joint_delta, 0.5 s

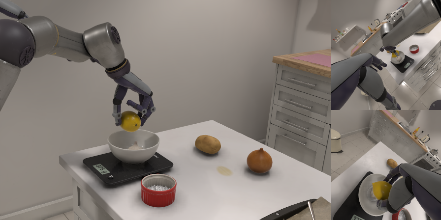R joints -23 25 92 -44 52 53, 565 -168 146, -13 2 -99, 97 -19 -14, 48, tips 17 18 137, 25 83 138, 6 83 137, -11 27 71. L joints -64 4 93 -33 74 43, 321 16 343, 0 0 -100, -93 38 0, 106, tips 17 12 136, 28 -115 137, 5 -116 138, -18 -116 134. Camera -139 -998 567, 67 66 -34, 71 -70 4

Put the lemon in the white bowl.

R496498520497490517485t501512498i499493499m500493498r500500500 L500500501500500500500
